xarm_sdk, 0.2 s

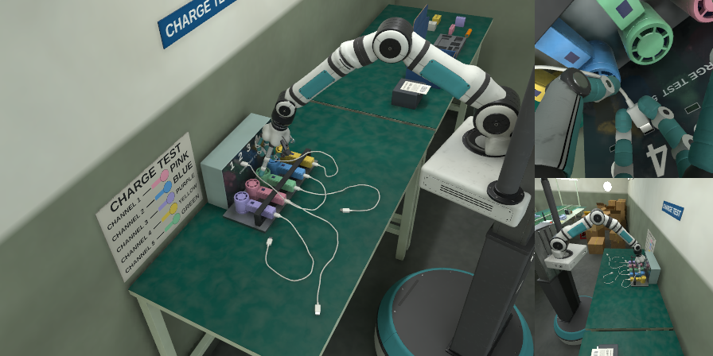R 729 237 122, 34 7 -94, 93 13 35, 28, tips 0 -20 146, 112 -36 130, 14 18 148, -14 19 148, -109 -35 133. Base. Camera -248 1257 1218, 53 -54 -65, -75 -65 -7
arm.set_servo_cartesian([729.5, 237.4, 121.7, 159.7, -1.1, 98.5])
arm.set_gripper_position(152)
arm.move_thumb(0.0, -19.8, 146.4)
arm.move_index(112.3, -36.5, 129.7)
arm.move_middle(14.1, 18.4, 147.9)
arm.move_ring(-14.1, 18.8, 148.4)
arm.move_little(-108.8, -35.5, 132.9)
base.move(0.0, 0.0, 0.0)

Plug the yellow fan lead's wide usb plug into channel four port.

arm.set_servo_cartesian([729.5, 237.4, 121.8, 159.7, -1.1, 98.5])
arm.set_gripper_position(71)
arm.move_thumb(0.0, -20.0, 146.3)
arm.move_index(112.3, -36.2, 129.8)
arm.move_middle(7.8, 17.8, 146.2)
arm.move_ring(-7.6, 17.1, 145.8)
arm.move_little(-112.3, -36.4, 129.3)
